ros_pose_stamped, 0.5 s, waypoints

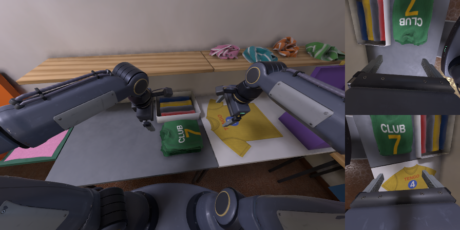R 400 -220 285, 29 12 -95, 95 8 30, 108. L 378 88 284, 30 -8 -95, -95 -7 -29, 110. Base. Head 0 48. Camera 50 0 654, 67 0 -74, 0 -100 0
right_pose: {position: {x: 0.3998, y: -0.2196, z: 0.2846}, orientation: {x: 0.664, y: 0.731, z: 0.143, w: 0.066}}
right_gripper: {position: 0.1076}
left_pose: {position: {x: 0.3779, y: 0.0877, z: 0.2844}, orientation: {x: -0.720, y: 0.677, z: -0.137, w: 0.072}}
left_gripper: {position: 0.1100}
base: {forward: 0.0000, left: 0.0000, turn_left: 0.000}
head: {pan: 0.002, tilt: 0.837}

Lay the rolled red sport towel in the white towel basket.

right_pose: {position: {x: 0.3867, y: -0.2361, z: 0.2915}, orientation: {x: 0.672, y: 0.729, z: 0.125, w: 0.049}}
left_pose: {position: {x: 0.3641, y: 0.1033, z: 0.2922}, orientation: {x: -0.720, y: 0.681, z: -0.120, w: 0.054}}
base: {forward: -0.0001, left: 0.0002, turn_left: 0.000}
head: {pan: 0.005, tilt: 0.836}
